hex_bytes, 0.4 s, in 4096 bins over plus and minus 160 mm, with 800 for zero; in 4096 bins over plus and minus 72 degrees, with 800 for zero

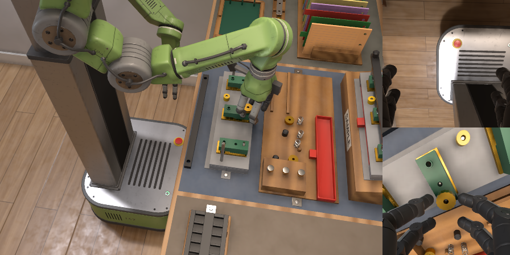R 159 799 596, 0 100 0, 56 0 83, 31, tips 18 -24 147, 18 24 147, -18 23 147, -18 -23 146. L -74 1090 955, 0 100 0, -16 0 -99, 126, tips 18 74 147, 18 -74 147, -18 -74 147, -18 74 147. Base. Camera 1692, -1 83 56, 100 1 0

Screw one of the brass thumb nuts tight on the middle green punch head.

8408B08077FF8032EFC04800800800800800800800800800800800800800800800800800800000800800800800800800800800800800800800800800800
